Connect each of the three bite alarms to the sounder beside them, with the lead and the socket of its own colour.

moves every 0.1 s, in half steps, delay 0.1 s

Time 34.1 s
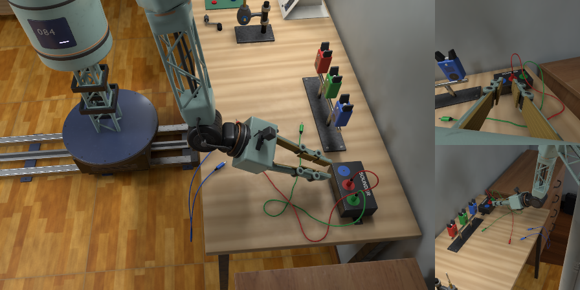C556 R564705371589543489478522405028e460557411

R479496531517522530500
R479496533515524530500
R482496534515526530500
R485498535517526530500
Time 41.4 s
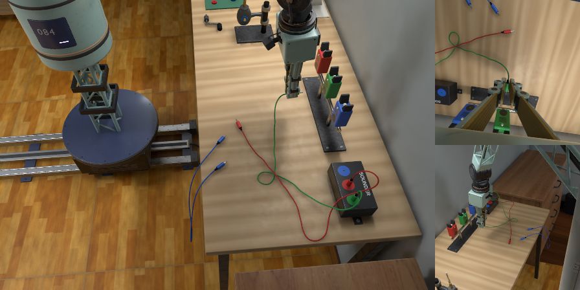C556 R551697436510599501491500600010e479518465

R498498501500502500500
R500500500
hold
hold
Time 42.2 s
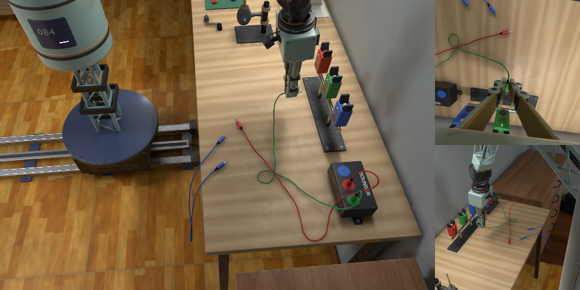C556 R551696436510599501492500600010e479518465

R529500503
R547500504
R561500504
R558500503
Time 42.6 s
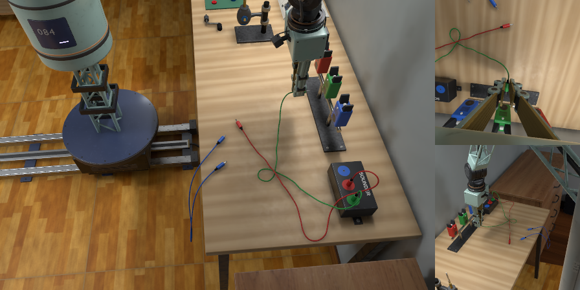C556 R558696437509600501492499600010e481520466

R547500504
R532500504
R522500501
R515500500
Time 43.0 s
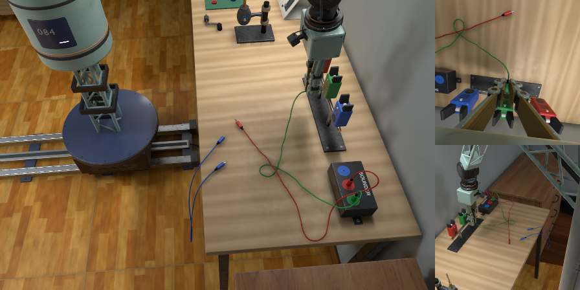C556 R568696437509600501492500600010e485526468

R515500500
hold
hold
hold
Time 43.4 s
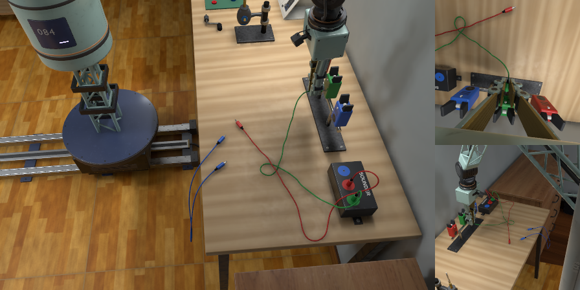C556 R570696437509600501492500600010e486527468

hold
R509500501499500498500
R516500502
R520500500501500497500
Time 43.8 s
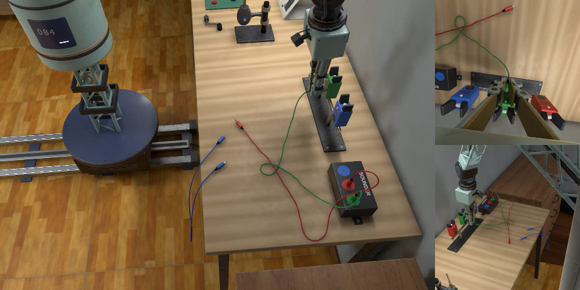C556 R570696437510600501492500600010e486527469

R522500501500500496500
hold
hold
R513500501500500496500
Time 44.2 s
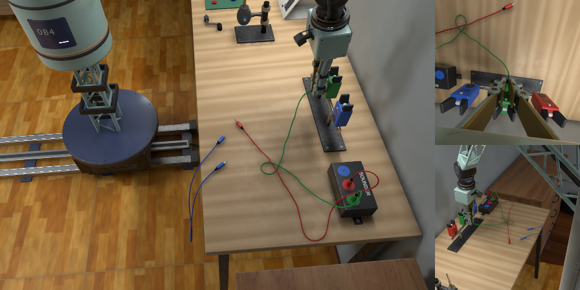C556 R572696438510600501493500600010e487528469

hold
hold
R515500500499500494500
R520500500
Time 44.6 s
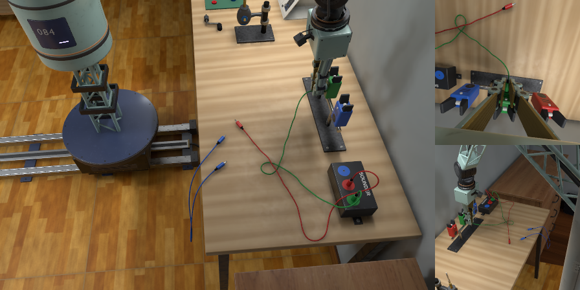C556 R572696438510600501493500600010e487529469

hold
hold
hold
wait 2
R513500501
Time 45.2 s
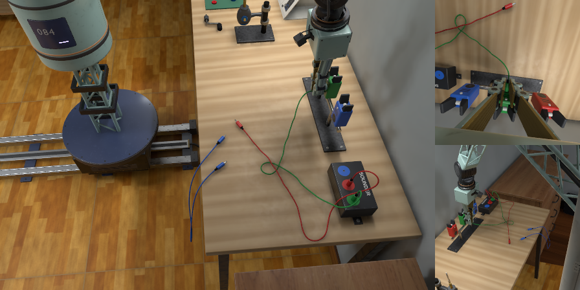C556 R572696438510599501493500600010e487529469

R509500501498500496500
R503500501499500498500
R498500501500500500500
hold
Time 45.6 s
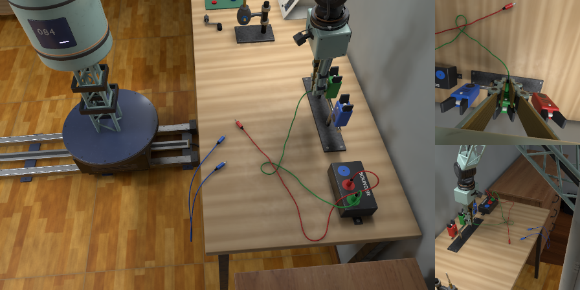C556 R572696438510599500493501600010e487528469

hold
R498500501500500500517
hold
hold
hold
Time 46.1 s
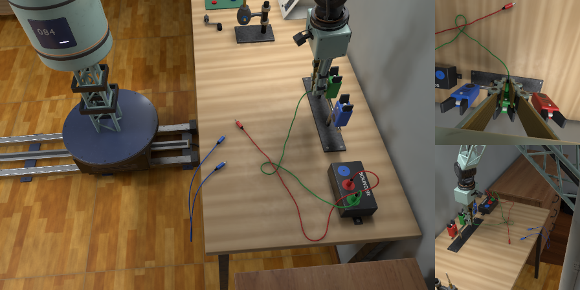C556 R572696438510599500493500600013e487528469

hold
hold
R498496501
R494484501
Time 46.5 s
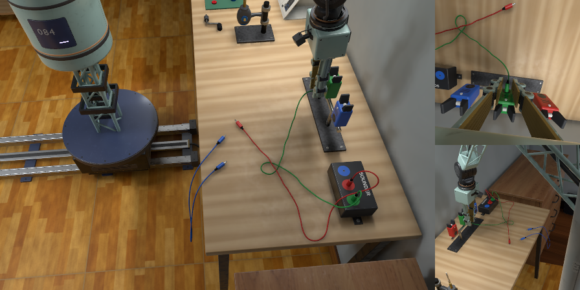C556 R571696438510599500493500600028e487528469

R487468499500498500500
R476458495500488500500
R466454493499478503500
R464468492499470503500
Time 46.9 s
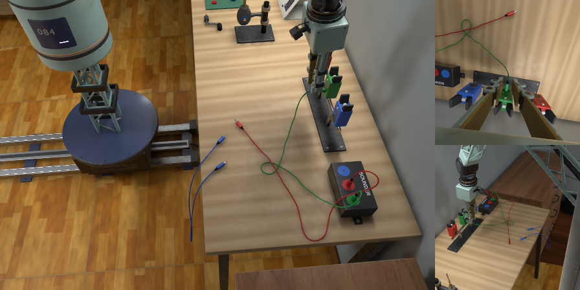C556 R568689437511599501487501599028e484522469

R467482490497464503500
R467492490497462503500
R468490492497462503500
R466488491497462503500
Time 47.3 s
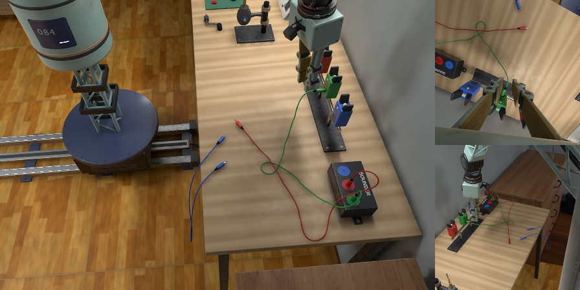C556 R560685435509600501461503592028e479516468

R467490490497464503500
R469492489499464503500
R467492490499462503500
R467496490496462502500
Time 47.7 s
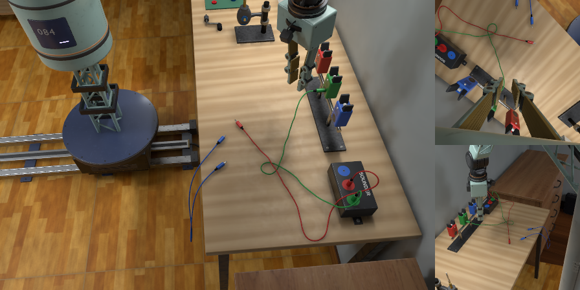C556 R553683433508600501437504577028e475512466

R468498492496464502500
R468502492499464503500
R467506490500462504500
R466510491500462504500
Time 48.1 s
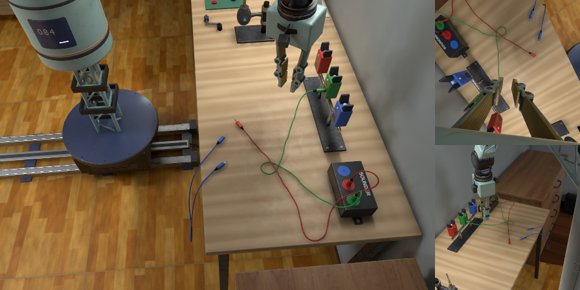C556 R546683431507600502418505556028e472509465

R468512492499464503500
R467514490499464503500
R467518490500462504500
R467522490500462504500
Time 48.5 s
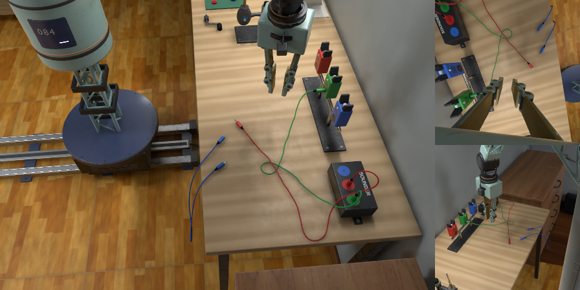C556 R539686429505600503405504531028e471509462

R467526490500464504500
R467528490502464504500
R468530492502462504500
R467534490502462504500
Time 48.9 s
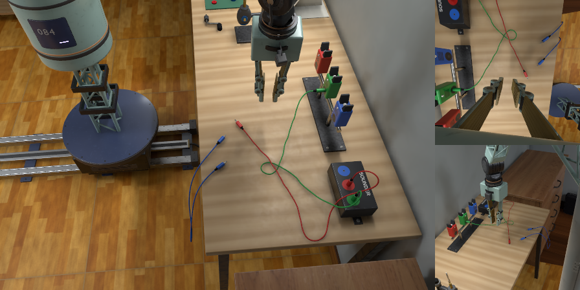C556 R532692426501600504400501503028e470511458

R466536491502464504500
R467538490503464503500
R467540490503464503500
R467538490503464501500
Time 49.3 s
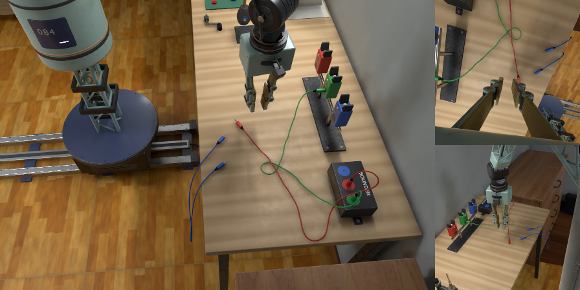C556 R525700424498600506403499475028e471516454

R467538490503464501500
R468536492503464501500
R471534493503468503500
R478524494503476501500
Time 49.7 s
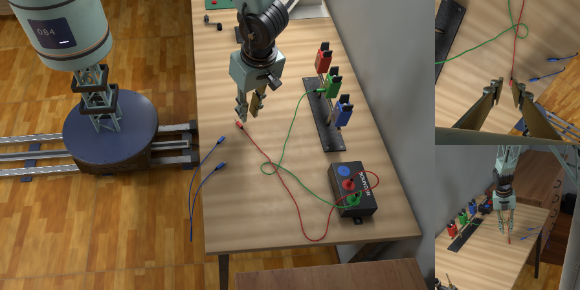C556 R518708422495600508414500449028e472521449

R485516496503484501500
R493508499
R497504499500498500500
R500500500
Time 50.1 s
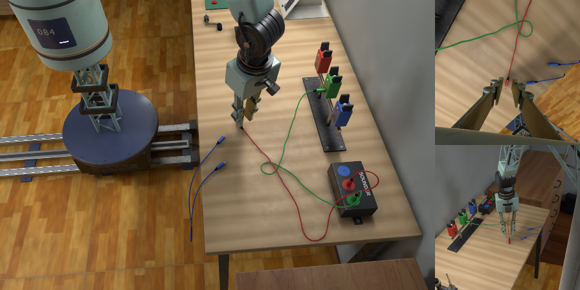C556 R515711422494599509419500441028e472524446

hold
hold
hold
R498514501498504501500
R497528503498508501500
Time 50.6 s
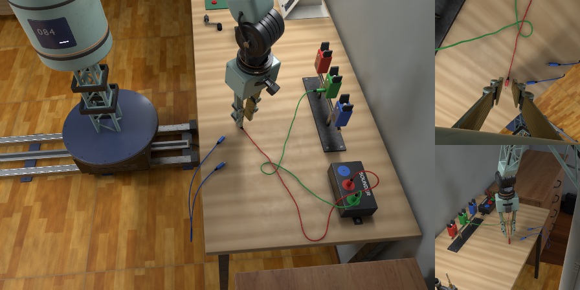C556 R515711422494599509419500441028e472524446

R495540504500512500500
R494540502500512500500
R494534502500508500500
R499524503
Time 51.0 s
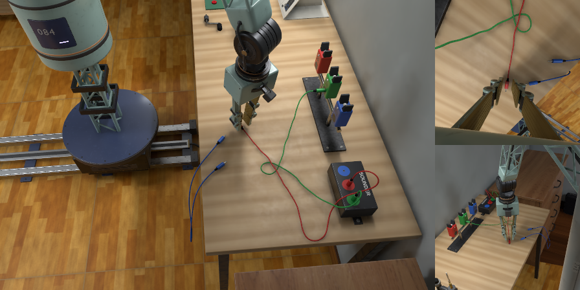C556 R514718422494599509415500447028e475529445

R501512502
R500508500
hold
R498502501
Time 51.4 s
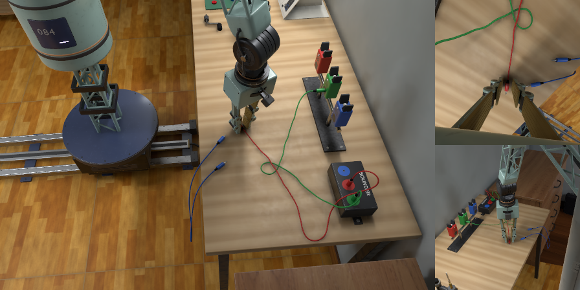C556 R514722423494599509414500448028e476532444

hold
hold
R500502500500500500472
hold
hold
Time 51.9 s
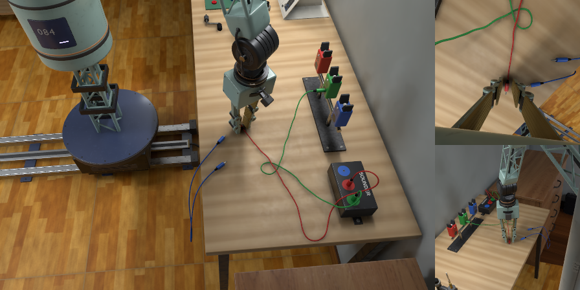C556 R514722423495599509414500448028e476532444

hold
R500502500
hold
R500492500
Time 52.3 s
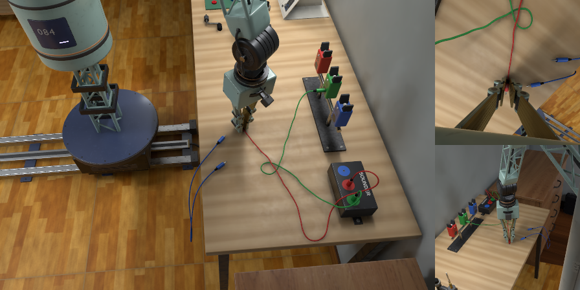C556 R514722422495599509414500448010e476532444

R501476497
R504458498500506500500
R508444503500514500500
R512448508499522503500
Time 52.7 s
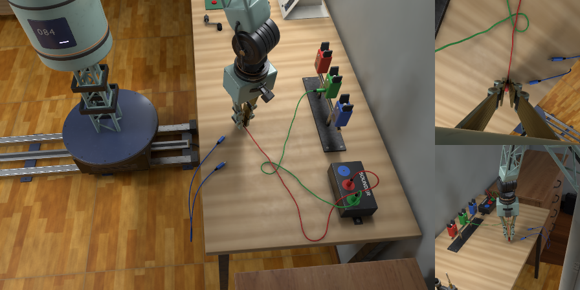C556 R515716422495600509413500451010e474528445

R514464513497530503500
R517480514497536503500
R516486517498536501500
R516486517497536499500
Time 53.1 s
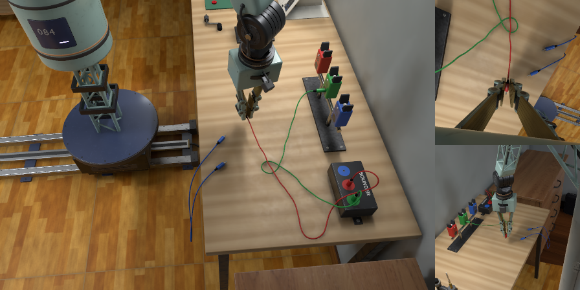C556 R518709425495600508404498473010e473522449

R514488518497536499500
R515488520497536499500
R515488520498534501500
R515488520498534501500
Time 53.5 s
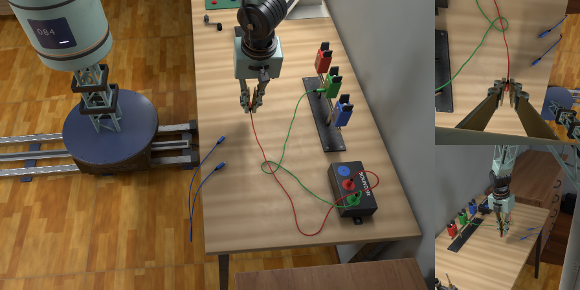C556 R521706429498600506400498500010e473519453

R516488517500536500500
R516488517499536498500
R516488517499536498500
R515488520499536498500
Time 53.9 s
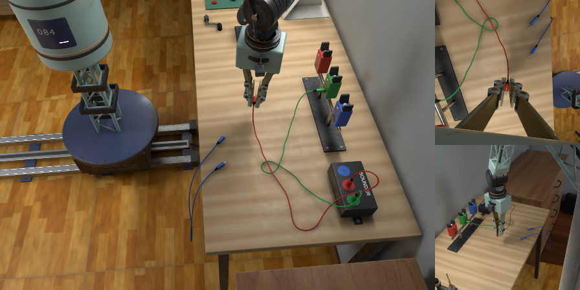C556 R524703433500600505404498527010e474517457

R517488519499536498500
R518488521500536500500
R516490522500536500500
R518490523500536500500
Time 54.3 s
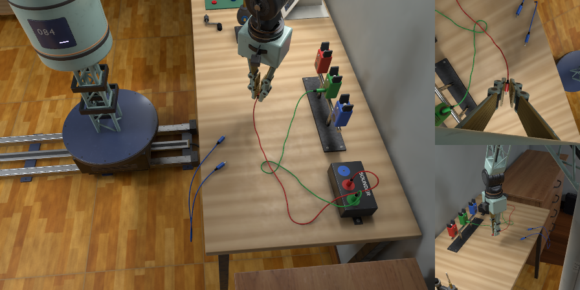C556 R528701437502600504415499552010e474514461

R519490524499536498500
R521490524499534498500
R521492524501536497500
R523492527501536497500
